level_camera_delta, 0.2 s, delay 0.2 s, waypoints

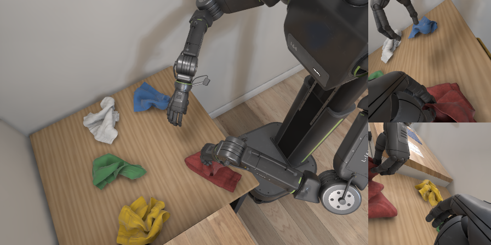R -82 834 483, -6 98 -17, -35 -18 -92, 49, tips 12 8 105, 18 70 106, 3 70 105, -11 71 102, -23 73 92. L 34 880 332, 13 99 -9, 79 -16 -59, 0, tips 11 -42 101, 19 -46 105, 3 -47 106, -10 -40 102, -23 -43 92. Base. Camera 1802, -8 87 48, 100 9 0

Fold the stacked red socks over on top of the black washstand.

R500500500500500500501t500501500i500500500m500500500r500500500l500500500 L493500505499500499500t503491495i498510496m501506497r500500500 B500500500
